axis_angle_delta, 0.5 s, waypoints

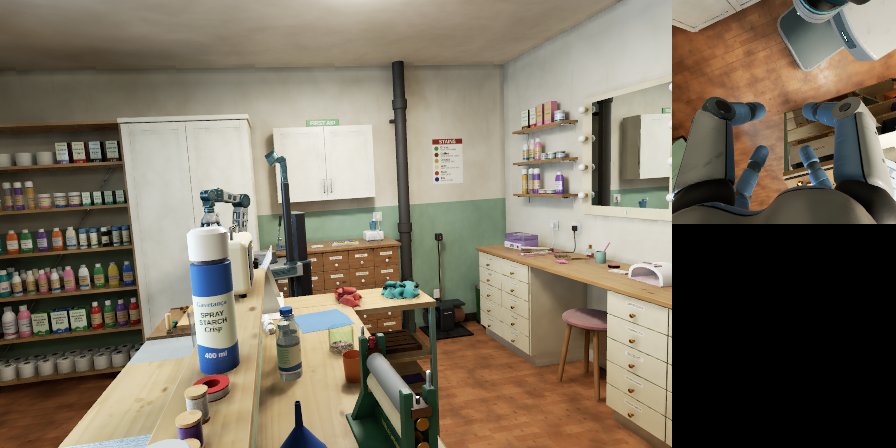R 408 127 287, 0 0 -100, -18 98 0, 71, tips 0 -45 157, 45 0 157, 0 45 158, -45 0 158. Base. Camera 663 2529 564, -41 -91 -10, -91 41 -6

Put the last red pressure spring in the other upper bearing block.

position: -0.1 0.1 0.0; rotation: 0.34 -0.94 -0.08 0.1; gripper: 7.2; thumb: 0.0 -0.1 0.0; index: 0.0 0.0 0.0; middle: 0.0 0.0 0.0; ring: 0.0 0.0 0.0
base: 0.7 0.0 0.3
